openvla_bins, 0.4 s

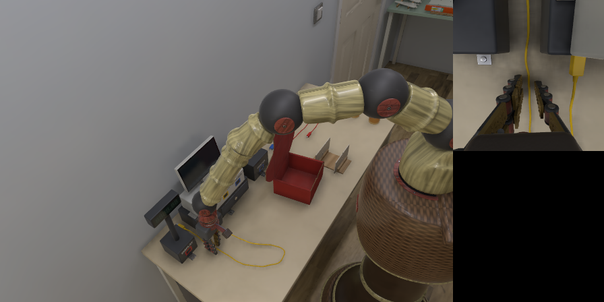R -46 357 1249, 9 69 72, 57 -62 53, 21. Base. Camera 1954, -13 -71 -69

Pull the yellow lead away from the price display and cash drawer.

128 128 128 128 128 128 1 128 128 128
